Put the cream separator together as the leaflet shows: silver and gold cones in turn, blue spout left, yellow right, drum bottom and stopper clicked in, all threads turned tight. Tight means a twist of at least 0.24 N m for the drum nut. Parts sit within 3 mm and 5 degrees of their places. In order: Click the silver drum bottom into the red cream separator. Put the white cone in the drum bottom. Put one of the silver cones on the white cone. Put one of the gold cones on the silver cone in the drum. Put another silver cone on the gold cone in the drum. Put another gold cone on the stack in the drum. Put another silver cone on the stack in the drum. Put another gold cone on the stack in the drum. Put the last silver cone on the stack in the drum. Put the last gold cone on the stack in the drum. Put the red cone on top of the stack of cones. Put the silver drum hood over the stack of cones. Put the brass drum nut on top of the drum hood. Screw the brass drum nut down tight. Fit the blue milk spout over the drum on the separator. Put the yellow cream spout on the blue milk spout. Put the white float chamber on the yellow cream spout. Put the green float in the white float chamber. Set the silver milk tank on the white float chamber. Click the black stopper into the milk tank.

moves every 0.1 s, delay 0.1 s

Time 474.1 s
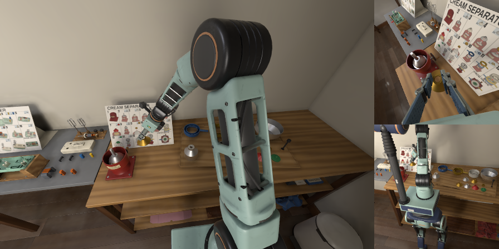C543 R429627372443581516527500596026e508515305

R448489483
R448492484
R448496484
R451501484
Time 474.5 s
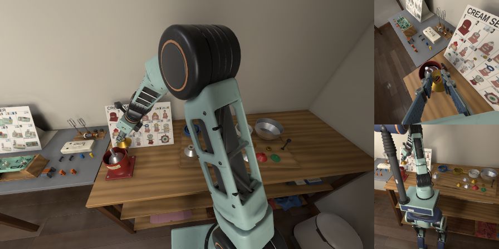C543 R407624365443581516527500596026e496517302

R464509488
R480514493
R492510498
hold
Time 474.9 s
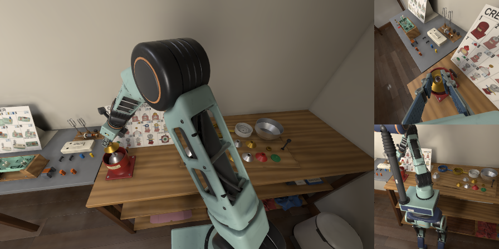C543 R396628361443581516527500596026e489520302

R501500500
hold
R500502500
R497509499500500499500
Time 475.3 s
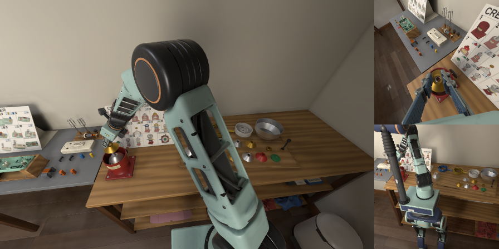C543 R396628361443581516527500596026e489521303

R495516499
R495519499
R498517500
R500515500
